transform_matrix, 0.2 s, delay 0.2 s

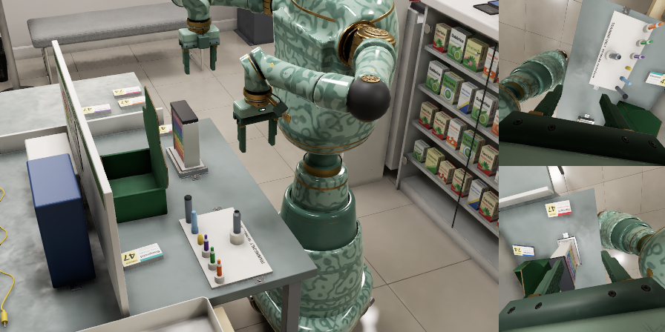R 342 -185 269, 2 0 -100, -100 6 -2, 70. L 359 226 232, 0 0 -100, 100 -2 0, 70. Base. Camera 966 1387 1023, -38 -75 -55, -89 45 1
right matrix: -0.058 -0.998 0.015 0.342 -0.998 0.058 -0.005 -0.185 0.004 -0.016 -1.000 0.269; gripper: 0.070
left matrix: 0.025 1.000 -0.003 0.359 1.000 -0.025 0.004 0.226 0.004 -0.003 -1.000 0.232; gripper: 0.070
base: 0.000 0.000 0.000

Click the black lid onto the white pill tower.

right matrix: -0.058 -0.998 0.008 0.340 -0.998 0.058 -0.008 -0.186 0.008 -0.008 -1.000 0.269
